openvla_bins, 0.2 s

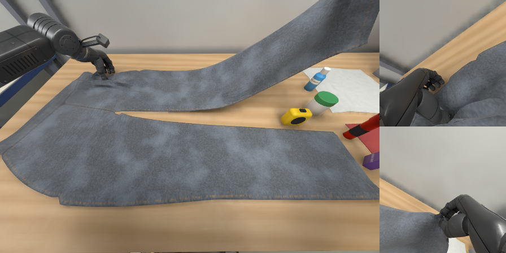R 362 -305 262, 2 35 94, 9 -94 34, 0, tips 19 48 121, 21 61 126, 5 54 124, -13 51 122, -27 53 109. L -348 -219 549, 0 54 84, 14 83 -54, 64, tips 15 -9 124, 21 -88 125, 4 -86 126, -12 -85 121, -28 -87 109. Base. Head 0 38. Camera 348, 0 -56 -83

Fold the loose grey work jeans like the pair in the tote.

128 128 128 128 128 128 0 128 128 128 128 128 128 128 128 128 128 128 128 128 128 128 128 128 128 128 128 128 173 128 121 128 128 131 128 128 131 128 128 130 128 128 130 128 128 128 128 128 128
